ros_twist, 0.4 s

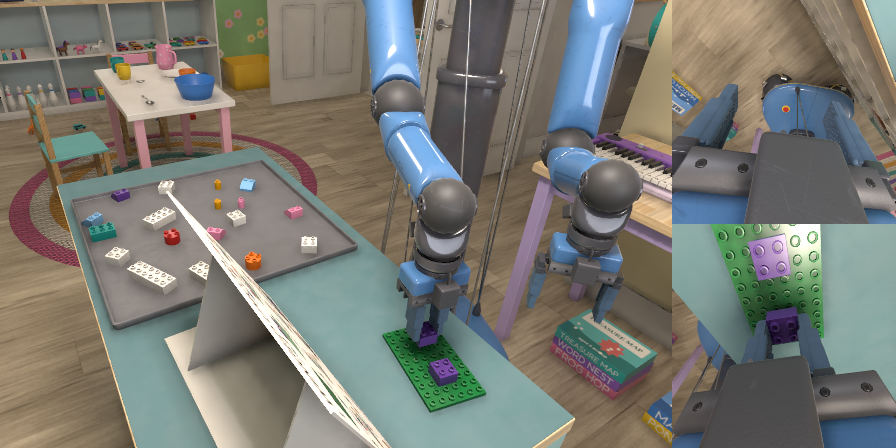R 605 12 850, 0 0 -100, 61 -79 0, 30. L 491 228 866, 0 0 -100, 0 -100 0, 94. Base. Camera 1198 21 1394, -82 -23 -53, -29 96 4

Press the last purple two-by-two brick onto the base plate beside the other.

right_twist: {linear: {x: 0.001, y: -0.001, z: -0.034}, angular: {x: 0.00, y: -0.02, z: 0.00}}
right_gripper: {position: 0.000}
left_twist: {linear: {x: 0.000, y: 0.000, z: 0.000}, angular: {x: 0.00, y: 0.00, z: 0.00}}
left_gripper: {position: 0.094}
cmd_vel: {linear: {x: 0.000, y: 0.000}, angular: {z: 0.000}}
